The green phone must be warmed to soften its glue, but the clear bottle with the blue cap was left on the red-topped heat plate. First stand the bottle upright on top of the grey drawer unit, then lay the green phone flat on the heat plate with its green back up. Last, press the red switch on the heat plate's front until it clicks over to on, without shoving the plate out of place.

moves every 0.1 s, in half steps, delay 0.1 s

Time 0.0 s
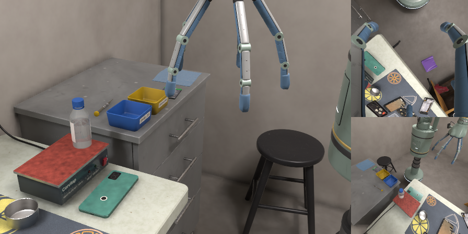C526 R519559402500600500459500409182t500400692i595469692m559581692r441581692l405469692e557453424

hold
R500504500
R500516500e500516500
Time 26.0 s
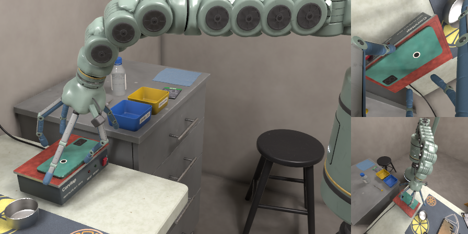C526 R436621450463592516416460537093t500446691i630458673m531542691r469543691l365456668e516541444

R482498508502500508500i508497492l499500499
R485500507i503499497
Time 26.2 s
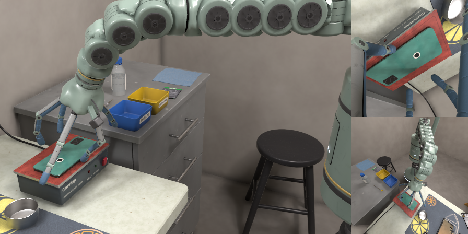C526 R434621450460590518417457536094t500447692i636456668m531543692r469543691l363455666e516541443

R494500502501500502500
Rt500499500
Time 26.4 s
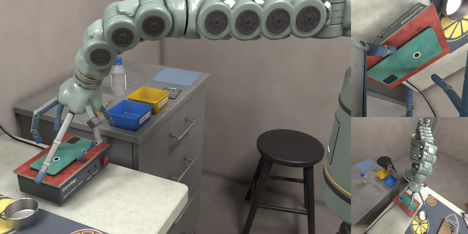C526 R432621451459590518418455536093t500448692i639455665m532543692r469543691l362455666e516543444

hold
hold
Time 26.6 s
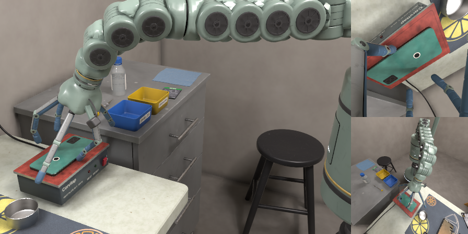C526 R432621451459589518418455536093t500448692i639455665m532543692r469543691l362455666e516543444

Rt500499499
hold
R498500501
hold
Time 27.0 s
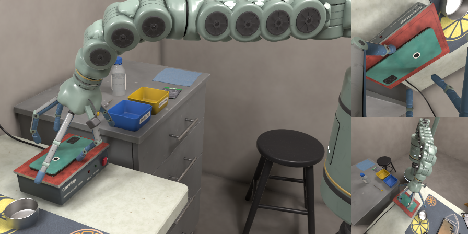C526 R432621451459589518418455536094t500447691i639455665m532543692r469543691l362455666e516543444

hold
hold
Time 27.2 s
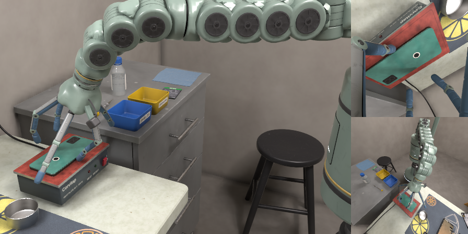C526 R432621451459589518418455536094t500447691i639455665m532543692r469543691l362455666e516544444

R499488496501496504500
R501478497502490508500e511432515
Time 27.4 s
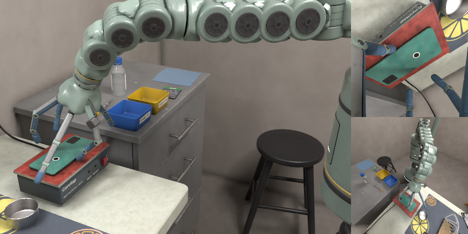C526 R432621451459589518418455536094t500447691i639455665m532543692r469543691l362455666e516544444

R509474501502488508500t500498501m501502500r498502501
R515472500500484508500t500492501m504506500r495507501
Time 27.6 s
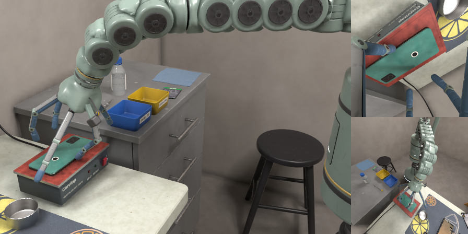C526 R431618451455588518419452533094t500447691i639455665m532543692r469543691l362455666e517537445

R519468494500480513500t500487500m508510499r492511500
R529468497500478515500t500484500m510513500r490513500e540428515
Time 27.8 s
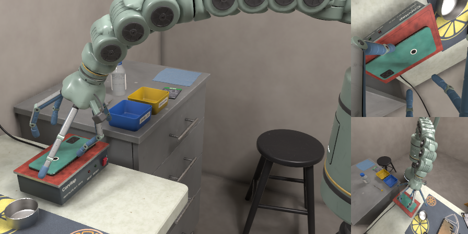C526 R432615450452586516419449528100t500443692i639455665m533545692r467545692l362455665e519529446

R538480494502476514500t500485500m509513500r491513500e547442508
R547492496503476516500r494508500e547454498
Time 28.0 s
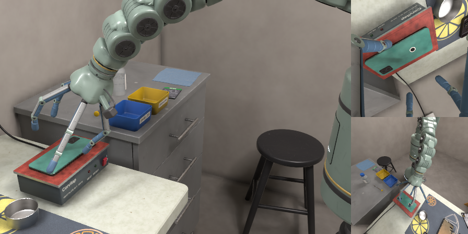C526 R435612450446583512420444522120t500433692i639455665m539553691r461554692l362455665e523521447

R555502495503474516500e550466493
R559510494503474516500
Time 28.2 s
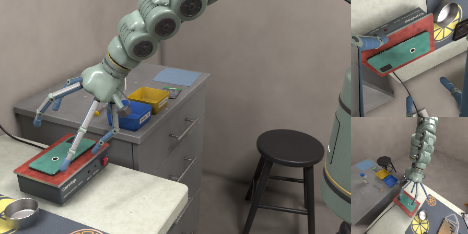C526 R439610449440580508422439514138t500425692i639455665m544561692r456561692l362455665e528516447

R557514495503476516500
R553516488502478512500
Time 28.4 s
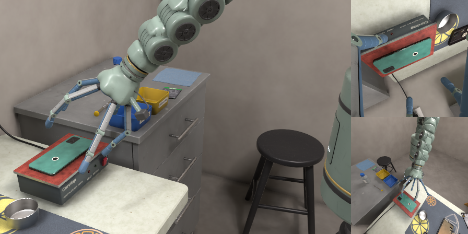C526 R444611449436577505424436507140t500424692i639455665m545561692r455561692l362455665e534514446

R537510492500484508500
R515504495
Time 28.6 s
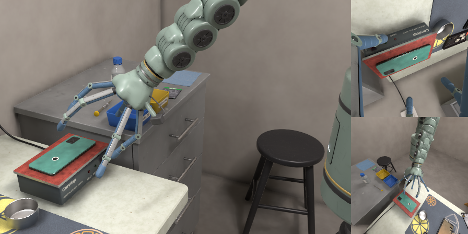C526 R451612447431572499428431499140t500424692i639455665m545562692r455561692l362455665e537513445

hold
hold
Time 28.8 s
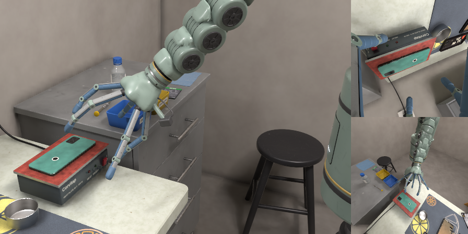C526 R453612447429571496430429497140t500424692i639455665m545562692r455561692l362455665e538513446

hold
hold
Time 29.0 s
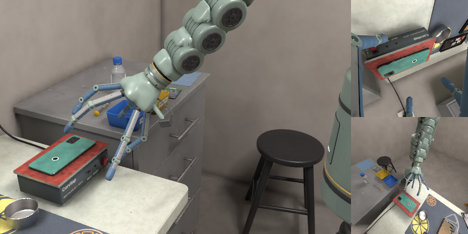C526 R453613447429571496429429497140t500424692i639455665m545562692r455561692l362455665e537513446

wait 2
R501500502
hold
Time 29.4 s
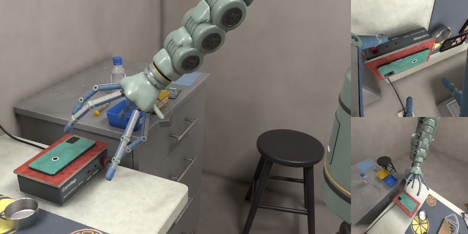C526 R453613447429571496429429497140t500424692i639455665m545562692r455561692l362455665e537513446

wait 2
Rt500499500i498501502m501501500r499501500l502501502
Rt500493501i488504510m504506501r496506501l511504510
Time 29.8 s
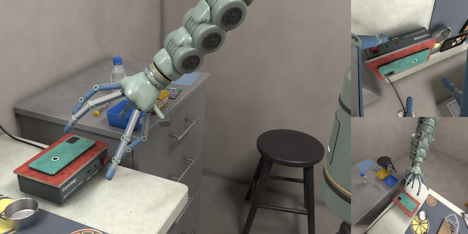C526 R453613447430571496429429497140t500424692i639455665m545562692r455561692l362455665e537513446

Rt500487501i473509519m509513501r491513501l527509519
Rt500480500i464512522m512516500r488516500l536512522
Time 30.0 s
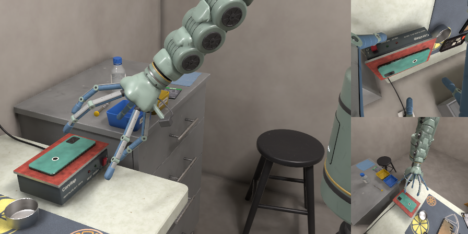C526 R453613447430571496429429497150t500419692i631457672m548566692r452566692l369457672e537513446

Rt500486500i470510516m509513499r491513499l531510516
Rt500493499
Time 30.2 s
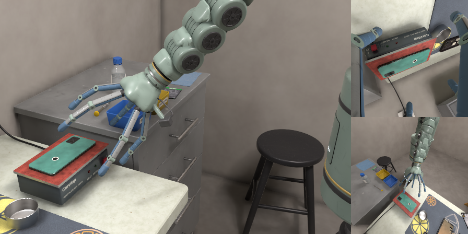C526 R453613447430571496429429497179t500405693i607465687m556577692r444577692l394466687e537513446

Rt500497499
hold
